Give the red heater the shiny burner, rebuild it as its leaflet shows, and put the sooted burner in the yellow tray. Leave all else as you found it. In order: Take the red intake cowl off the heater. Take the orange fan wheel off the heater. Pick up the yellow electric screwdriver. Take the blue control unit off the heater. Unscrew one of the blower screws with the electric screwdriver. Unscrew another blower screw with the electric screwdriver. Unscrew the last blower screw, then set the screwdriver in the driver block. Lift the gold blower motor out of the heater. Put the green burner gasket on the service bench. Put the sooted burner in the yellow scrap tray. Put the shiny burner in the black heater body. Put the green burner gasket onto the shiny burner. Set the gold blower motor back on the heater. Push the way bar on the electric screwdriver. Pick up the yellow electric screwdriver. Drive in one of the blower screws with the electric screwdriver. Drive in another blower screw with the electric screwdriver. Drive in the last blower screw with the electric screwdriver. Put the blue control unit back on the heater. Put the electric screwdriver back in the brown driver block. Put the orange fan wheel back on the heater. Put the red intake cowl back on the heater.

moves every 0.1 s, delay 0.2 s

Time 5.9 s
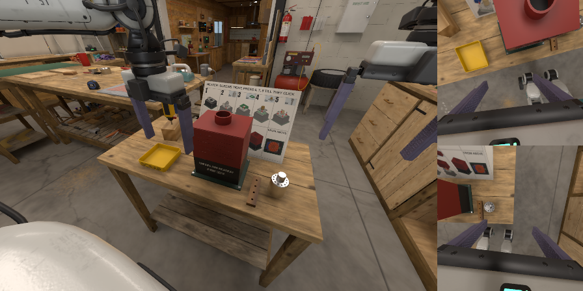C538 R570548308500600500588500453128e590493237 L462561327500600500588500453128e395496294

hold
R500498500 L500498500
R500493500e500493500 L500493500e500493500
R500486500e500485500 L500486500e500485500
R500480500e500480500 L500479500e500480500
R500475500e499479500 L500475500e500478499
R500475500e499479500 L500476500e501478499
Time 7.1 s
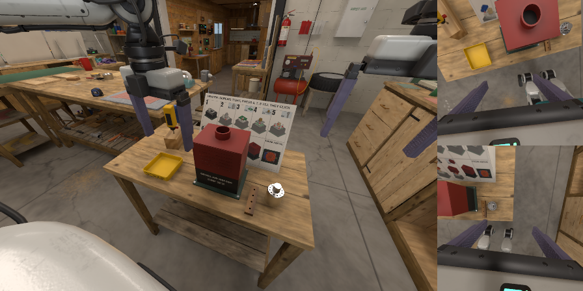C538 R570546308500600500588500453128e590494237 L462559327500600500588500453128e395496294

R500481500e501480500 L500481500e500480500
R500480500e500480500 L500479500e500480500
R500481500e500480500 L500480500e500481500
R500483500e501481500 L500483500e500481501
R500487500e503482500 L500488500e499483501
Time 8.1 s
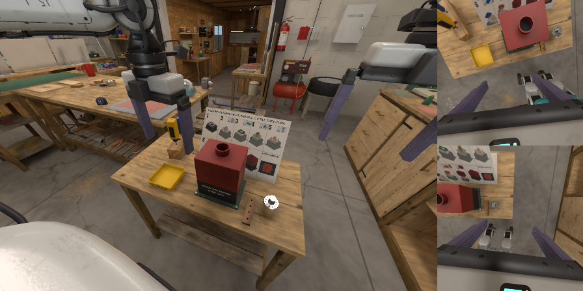C538 R570548308500600500588500453128e591494237 L462561327500600500588500453128e395496294

hold
B500500503
B500500510
B500500518
B500500527
L499500500 B500500535
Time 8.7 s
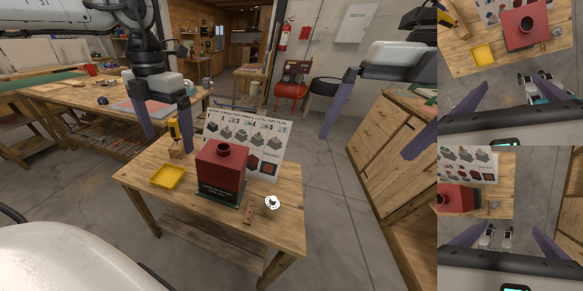C538 R569548308500600500588500453128e590494237 L462561327500600500588500453128e394496294

R499500501 B500500542
B500500549
L499500500 B500500555
B500500561
B500500566
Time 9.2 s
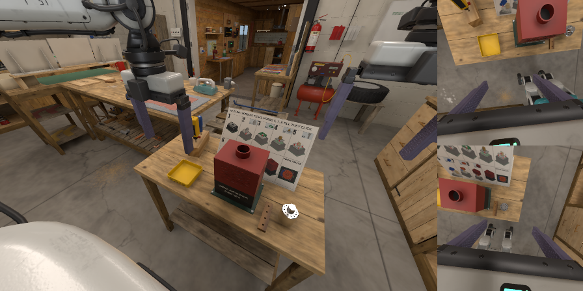C538 R569548308500600500588500452128e590494237 L462561327500600500588500453128e394496294

B500500571
B500500575
R499500500 L499500499 B500500578
B500500580
B500500581
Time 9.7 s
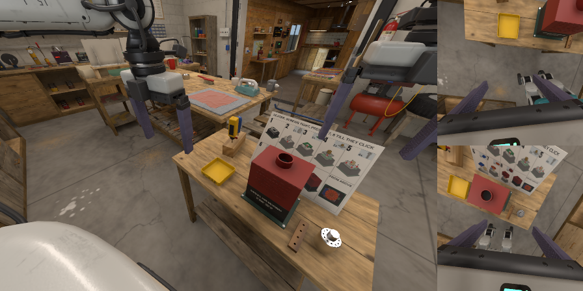C538 R569548308500600500588500453128e590494237 L462561327500600500588500453128e394496294

B500500581
B500500581
R500499500 B500500580
B500500577
B500500574
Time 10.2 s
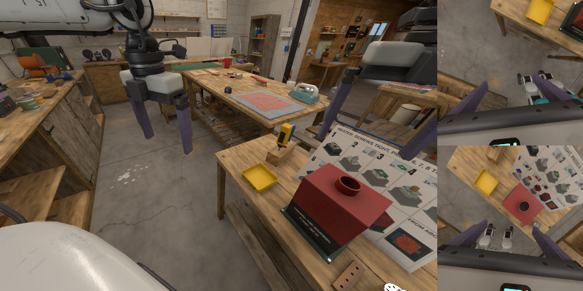C538 R569548308500600500588500453128e590494237 L462561327500600500588500453128e394496294

B500500571
B500500567
B500500561
L501500500 B500500555
B500500548
